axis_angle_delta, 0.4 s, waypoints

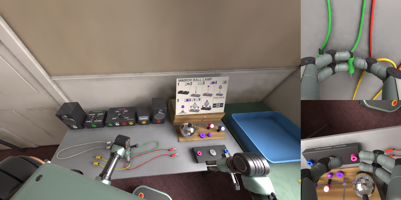R 355 -281 176, 17 4 -98, -25 97 0, 26, tips 0 -22 130, 12 21 130, -12 21 130. L 329 244 5, 3 1 -100, -87 -49 -3, 4, tips 0 12 128, 12 -9 129, -12 -10 130. Base. Camera 131 21 815, 69 19 -70, 26 -96 0

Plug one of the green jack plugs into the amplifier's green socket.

right position: 0.1 0.0 0.0; gripper: 2.6; thumb: 0.0 0.0 0.0; index: 0.0 0.0 0.0; middle: 0.0 0.0 0.0
left position: 0.0 0.0 3.5; gripper: 0.0; thumb: 0.0 -1.0 -0.7; index: 0.0 0.9 -0.4; middle: 0.0 1.0 -0.5
base: 0.0 0.0 0.0
